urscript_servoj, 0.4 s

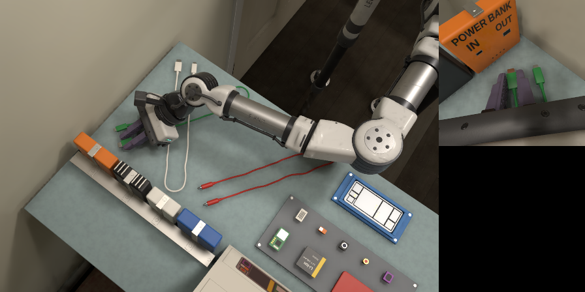R joints 1 84 96 89 142 55 -68, 756 -520 15, 59 -53 -62, -66 -75 1, 16. Torso joints 601. Camera 997 -216 944, -33 -11 -94, -45 89 5
servoj([0.0255, 1.4710, 1.6682, 1.5550, 2.4837, 0.9620, -1.1834])
rq_move(217)
set_torso([0.601])

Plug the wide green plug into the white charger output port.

servoj([-0.0115, 1.4955, 1.6490, 1.6028, 2.4609, 0.9927, -1.1809])
rq_move(255)
